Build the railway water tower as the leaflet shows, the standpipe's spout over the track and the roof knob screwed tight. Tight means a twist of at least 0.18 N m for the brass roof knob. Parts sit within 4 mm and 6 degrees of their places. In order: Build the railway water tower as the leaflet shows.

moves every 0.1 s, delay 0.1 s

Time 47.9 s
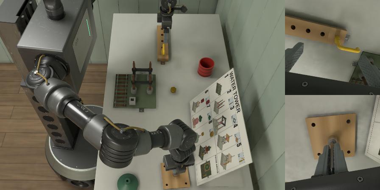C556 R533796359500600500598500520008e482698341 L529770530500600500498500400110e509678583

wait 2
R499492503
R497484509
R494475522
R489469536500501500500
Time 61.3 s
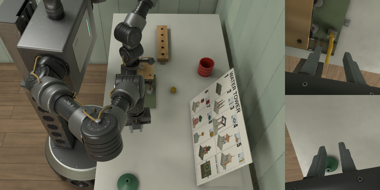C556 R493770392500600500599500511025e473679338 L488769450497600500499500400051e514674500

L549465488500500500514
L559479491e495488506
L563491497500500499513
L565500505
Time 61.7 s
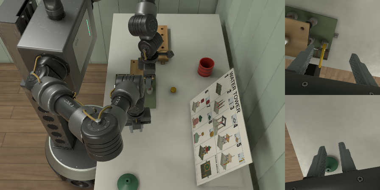C556 R493770392500600500599500511025e473679338 L509756446497600500499500400078e511665505

L561509512500500499511
L560516521
L556519528500500499511
L551522534500500498500
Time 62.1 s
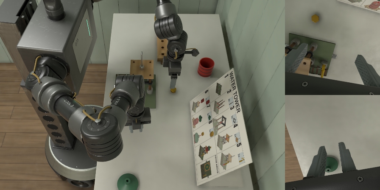C556 R493770392500600500599500511025e473679338 L534760451497600500499500400102e514668507

L548524539500500498503
L544526543
L540526545
L538526547
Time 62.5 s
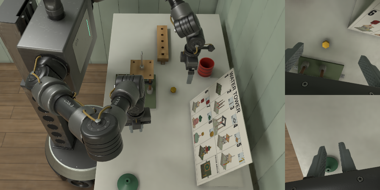C556 R493770392500600500599500511025e473679338 L553769467498600500499500400110e520676514

L536525548500500499500e513526527
L535526548e512530527
L535527548e511535524
L535527544e508534515
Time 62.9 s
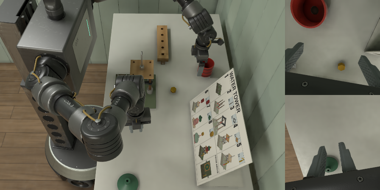C556 R493770392500600500599500511025e473679338 L569780486499600500499500400110e525686525

L532525537501500499500e506532505
L525519525
L518512514
L510505505500500499500
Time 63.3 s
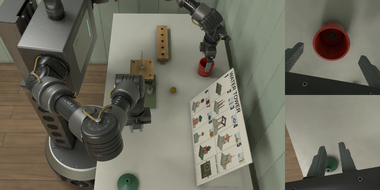C556 R493770392500600500599500511025e473679338 L581789500499600500499500400110e528699527

hold
hold
hold
L500507500500500499496
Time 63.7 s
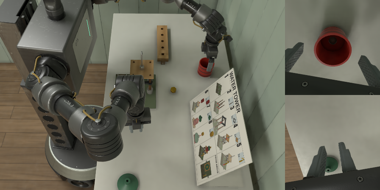C556 R493770392500600500599500511025e473679338 L582790501500600500499500400110e528701526

L500515499500500499495
L500519499
L500517499
L500510500
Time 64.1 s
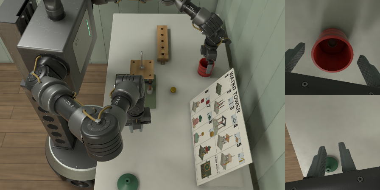C556 R493770392500600500599500511025e473679338 L582796501501600500499500400105e528704526

L500504500500500500460
L500501500500500500460
L500501500500500500460
L500501501500500500460
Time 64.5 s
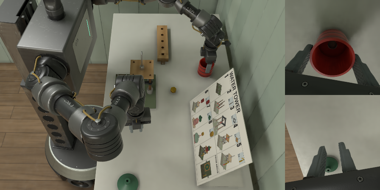C556 R493770392500600500599500511025e473679338 L582798501501600500499500400076e528706525

L500501501500500500490
L500501501500500500490
L500501500500500500490
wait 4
L498491500
L495480499
L486463496
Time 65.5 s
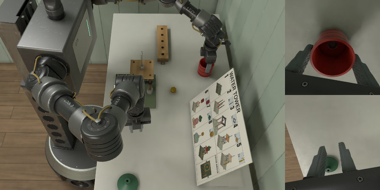C556 R493770392500600500599500511025e473679338 L582797501500600500499500400075e528705526

L475452492
L465445490
L459445489
L456446487e487455521
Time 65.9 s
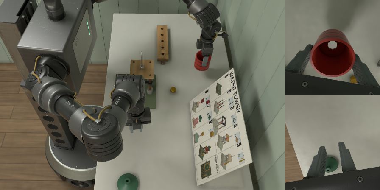C556 R493770392500600500599500511025e473679338 L573780498501600500499500400075e526691535

L455450487e485456514
L452452486e481454509
L450454485e480458507
L448454485e477456504
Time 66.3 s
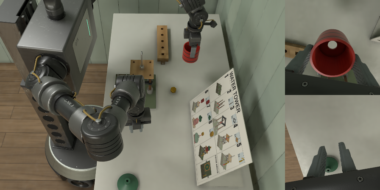C556 R493770392500600500599500511025e473679338 L555759493501600500499500400075e520673542

L447457485e477459502
L444459484e477464501
L443462483e479471500
L442465483e480474497
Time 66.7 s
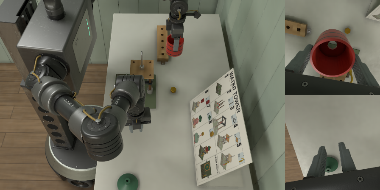C556 R493770392500600500599500511025e473679338 L534741487501600500499500400075e511656544

L441470483e482477495
L441479482e485481492
L446489484e489487489
L461501488
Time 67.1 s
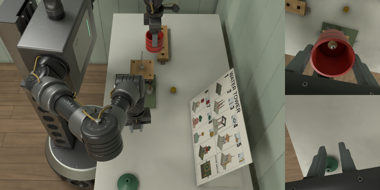C556 R493770392500600500599500511025e473679338 L510729480502600500499500400075e504646542

L478509493
L491509497
hold
hold
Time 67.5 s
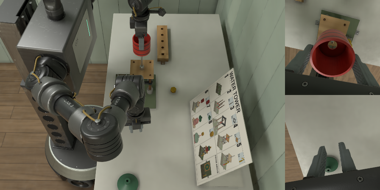C556 R493770392500600500599500511025e473679338 L499731477501600500499500400075e503646538

hold
L499508500
L500519501
L501531501
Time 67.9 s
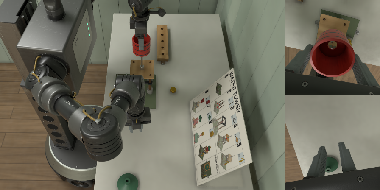C556 R493770392500600500599500511025e473679338 L499732477501600500499500400075e504647538

L501537500
L500541500
L499539500e517523489
L499532501e513519491
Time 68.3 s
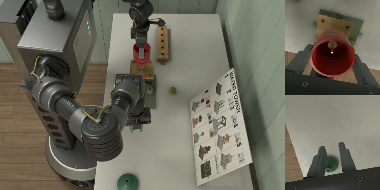C556 R493770392500600500599500511025e473679338 L499747477500600500499500400075e511656534

L499525500e510515493
L500519500e508513495
L500516500e507511496
L500514500e506510496
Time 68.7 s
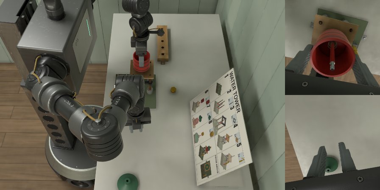C556 R493770392500600500599500511025e473679338 L499758477500600500499500400075e516663531

L500512500e505509497
L500507500e503505499
Le501501500
hold
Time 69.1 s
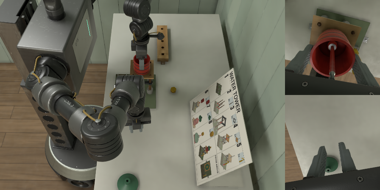C556 R493770392500600500599500511025e473679338 L499763477501600500499500400075e517666529

hold
R499505492500500500506 L500502501500500500520
R496512481500500500519 L500500501
R493522465 L500493500
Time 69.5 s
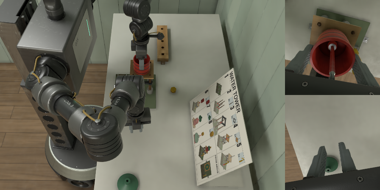C556 R493771391500600500599500511025e472680338 L499763477501600500499500400075e517666529

R491530453500500500525e468527468 L501483500
R489536445e460530465 L507474503
R487537443 L516471509
R488535446 L529474521
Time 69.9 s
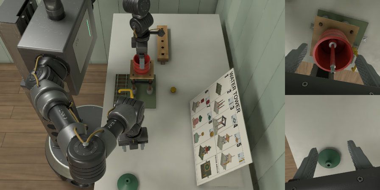C556 R489782373500600501599500511059e460690325 L500757478501600500499500400095e515662532

R490532450 L538479533
R492525461 L539485546e491497552
R495516475 L531493555e489501554
R498507488 L519500561e487506558
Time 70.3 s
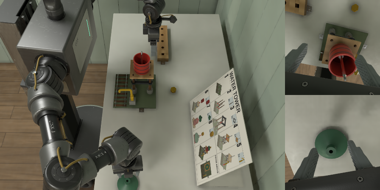C556 R484795353500600501599500511059e443701316 L514748490500600500499500400095e512659549

R499502496 L507506564e485511558
L497511564e482514558
R500500501 L491514563e478515557
L489514558e473509550
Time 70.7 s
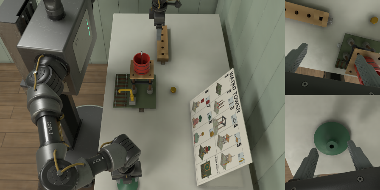C556 R484797350500600500599500511059e441703315 L518750515500600500499500400095e506663574

L490512552e471508544
L494508539e478509532
L499504526e486508520
L501501513
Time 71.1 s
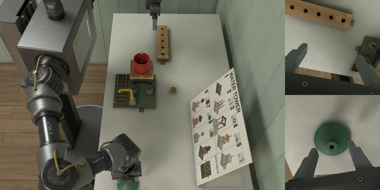C556 R484797350500600500599500511059e441703316 L515755537501600499499500400095e496667592

hold
hold
hold
L500500500500499501500
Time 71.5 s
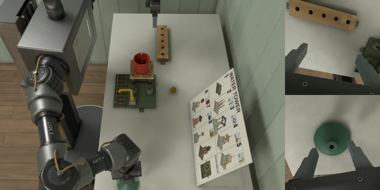C556 R484797350500600500599500511059e441703316 L515755540501600500499500400095e494668595

hold
L500500500500500500500
R500502500500500500489
R499505499
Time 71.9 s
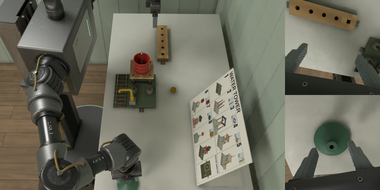C556 R484797350500600500599500511059e441703316 L515755540500600500499500400095e494668595

R498509499500500500488
R499511500
R500510500
R500506500
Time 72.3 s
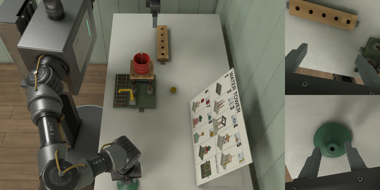C556 R483800350500600500599500511047e441704316 L515755540500600500499500400095e494668595

R500502500500500500460
R500500500500500500460
R500501500500500500467
hold
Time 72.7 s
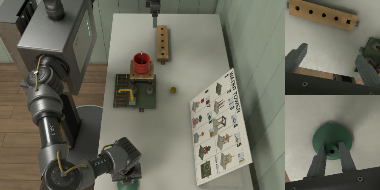C556 R483802350500600500599500511022e442705316 L515755540500600500499500400095e494668595

hold
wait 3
R500493503
R501484509e503488501
R502472521
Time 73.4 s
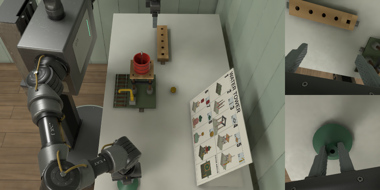C556 R483800351500600500599500511021e442705316 L515755540500600500499500400095e494668595

R503465534
R505461544
R506459549
R506460551e538465526
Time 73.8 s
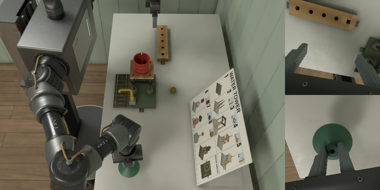C556 R485786365500600500599500511021e450697319 L515755540500600500499500400095e494668595

R505461553e538462531
R505463554e537462536
R506464555e535463540
R506465555e532463544
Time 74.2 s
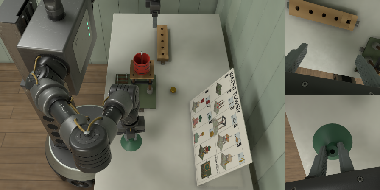C556 R488771386500600500599500511021e465682332 L515755540500600500499500400095e494668595

R506465556e528464546
R506466556e524465548 L500500500
R506467557e520468549
R506468557e516471550
